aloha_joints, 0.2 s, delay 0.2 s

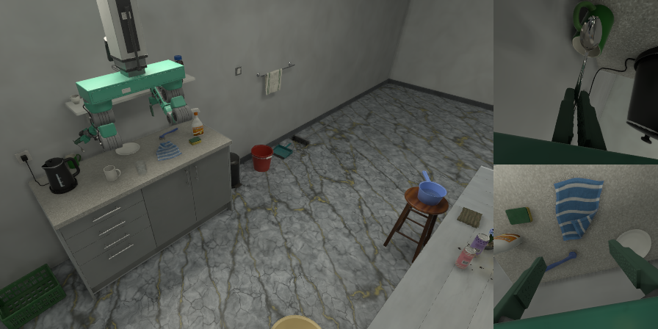R joints 9 -47 94 70 107 163 98, 373 -297 344, 0 0 -100, 0 100 0, 104. L joints -10 -13 76 17 100 73 -101, 606 317 214, 51 69 -52, -85 47 -22, 8. Torso joints 564. Base. Camera -1718 723 1411, 59 -56 -58, -69 -72 -1
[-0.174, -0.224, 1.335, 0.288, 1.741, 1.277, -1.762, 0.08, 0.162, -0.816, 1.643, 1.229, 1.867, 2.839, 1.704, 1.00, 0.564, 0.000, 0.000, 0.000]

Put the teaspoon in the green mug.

[-0.036, -0.093, 1.229, 0.265, 1.846, 1.012, -2.030, 0.00, 0.162, -0.832, 1.679, 1.207, 1.872, 2.833, 1.710, 1.00, 0.560, 0.000, 0.000, 0.000]
